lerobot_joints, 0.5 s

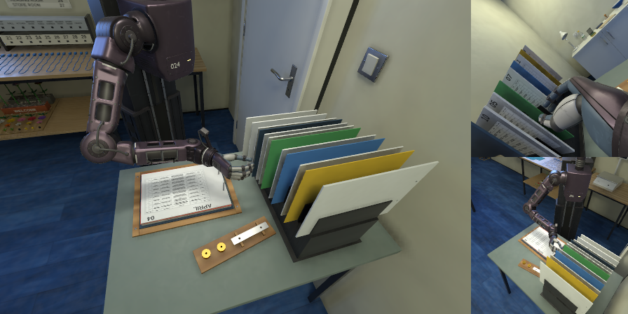R joints 11 41 -54 110 113 47 13, 487 -95 183, 71 71 4, 71 -71 -1, 12, tips 13 27 104, 17 52 105, 4 52 105, -11 53 102, -23 54 92. Torso joints 739. Base. Camera 703 -518 660, -39 61 -70, 81 59 6
{"j1.pos": 10.7, "j2.pos": 41.0, "j3.pos": -54.4, "j4.pos": 110.4, "j5.pos": 112.9, "j6.pos": 46.8, "j7.pos": 13.4, "grip.pos": 15, "thumb_x.pos": 12.9, "thumb_y.pos": 27.0, "thumb_z.pos": 104.0, "index_x.pos": 17.5, "index_y.pos": 52.0, "index_z.pos": 105.1, "middle_x.pos": 3.5, "middle_y.pos": 52.1, "middle_z.pos": 105.2, "ring_x.pos": -11.0, "ring_y.pos": 52.6, "ring_z.pos": 102.0, "little_x.pos": -23.3, "little_y.pos": 54.3, "little_z.pos": 91.9, "t1.pos": 739.1, "forward.pos": 0.0, "left.pos": 0.0, "turn_left.pos": 0.0}

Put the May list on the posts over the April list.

{"j1.pos": 15.4, "j2.pos": 33.5, "j3.pos": -55.4, "j4.pos": 105.0, "j5.pos": 115.5, "j6.pos": 46.1, "j7.pos": 8.6, "grip.pos": 16, "thumb_x.pos": 12.6, "thumb_y.pos": 27.2, "thumb_z.pos": 104.0, "index_x.pos": 17.4, "index_y.pos": 51.3, "index_z.pos": 105.1, "middle_x.pos": 3.6, "middle_y.pos": 52.2, "middle_z.pos": 105.2, "ring_x.pos": -11.0, "ring_y.pos": 52.7, "ring_z.pos": 102.0, "little_x.pos": -23.3, "little_y.pos": 54.4, "little_z.pos": 91.8, "t1.pos": 739.1, "forward.pos": 0.0, "left.pos": 0.1, "turn_left.pos": 0.0}
